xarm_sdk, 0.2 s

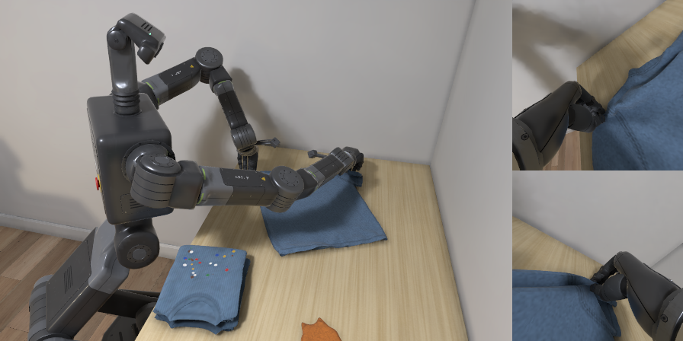R 757 8 26, 35 27 -90, 72 53 44, 0, tips 16 39 125, 22 51 126, 6 49 126, -13 47 121, -28 49 109. L 432 141 25, 0 0 -100, -52 -86 0, 0, tips 15 -36 125, 21 -50 125, 4 -47 126, -13 -47 122, -28 -49 109. Base. Camera -55 -959 791, 35 77 -54, 91 -42 -1
right.set_servo_cartesian([756.8, 7.8, 25.6, 153.9, -0.3, 126.5])
right.set_gripper_position(0)
right.move_thumb(15.7, 38.9, 124.7)
right.move_index(22.1, 51.2, 126.0)
right.move_middle(5.8, 49.0, 126.4)
right.move_ring(-12.6, 47.0, 121.1)
right.move_little(-27.5, 49.2, 109.5)
left.set_servo_cartesian([432.3, 140.7, 25.4, 179.9, 0.1, -31.1])
left.set_gripper_position(0)
left.move_thumb(14.5, -36.3, 124.7)
left.move_index(20.9, -49.6, 125.4)
left.move_middle(4.1, -47.3, 125.8)
left.move_ring(-12.6, -47.2, 121.8)
left.move_little(-28.0, -49.2, 109.5)
base.move(0.0, 0.0, 0.0)

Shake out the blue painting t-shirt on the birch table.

right.set_servo_cartesian([756.2, 7.7, 25.3, 153.9, -0.2, 126.5])
right.move_thumb(20.7, 77.6, 103.2)
right.move_index(18.8, 29.2, 115.7)
right.move_middle(4.8, 37.1, 119.2)
right.move_ring(-12.6, 46.9, 121.1)
left.set_servo_cartesian([432.2, 140.4, 25.6, 179.8, 0.2, -31.0])
left.move_thumb(19.9, -74.7, 104.9)
left.move_index(18.8, -27.9, 114.8)
left.move_middle(5.0, -35.7, 118.9)
base.move(0.0, -0.1, 0.0)
